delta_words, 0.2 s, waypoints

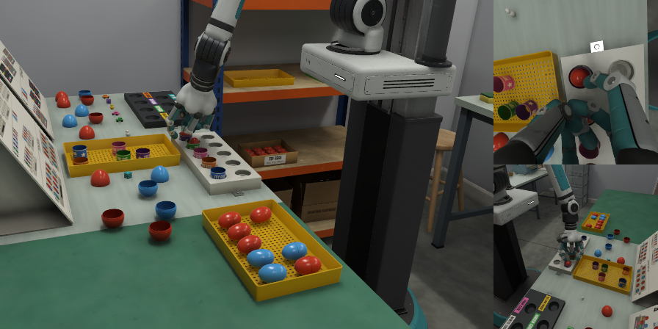R -137 469 1303, -27 94 23, 71 35 -61, 20, tips 0 29 98, 31 -11 147, 5 -12 115, -6 -11 115, -31 -10 147. Camera 527, 2 39 92, 100 -5 0

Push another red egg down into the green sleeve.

R right 6 up 17 near 12 tipnear 1 tipright 1 open 2t500499502i500501500m487499487r513498488l500500500
